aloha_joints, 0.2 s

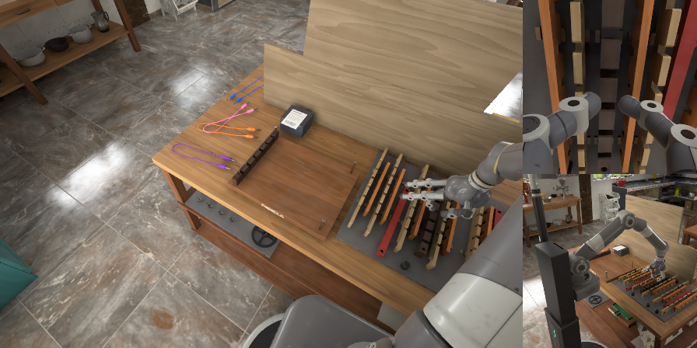R joints 15 49 1 85 -10 53 -117, 667 -143 92, 0 6 -100, 7 100 6, 18, tips 0 -22 176, 30 125 157, 0 20 178, -30 124 157. Torso joints 832. Base. Camera 4 192 872, 52 29 -81, 48 -88 0
[0.270, 0.864, 0.017, 1.492, -0.180, 0.931, -2.049, 0.12, 0.000, -0.022, 0.176, 0.030, 0.125, 0.157, 0.000, 0.020, 0.178, -0.030, 0.124, 0.157, 0.832, 0.000, 0.000, 0.000]

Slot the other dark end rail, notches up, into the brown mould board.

[0.269, 0.862, 0.017, 1.496, -0.179, 0.925, -2.046, 0.12, 0.000, -0.022, 0.176, 0.030, 0.124, 0.157, 0.000, 0.020, 0.178, -0.030, 0.125, 0.157, 0.832, 0.000, 0.000, 0.000]
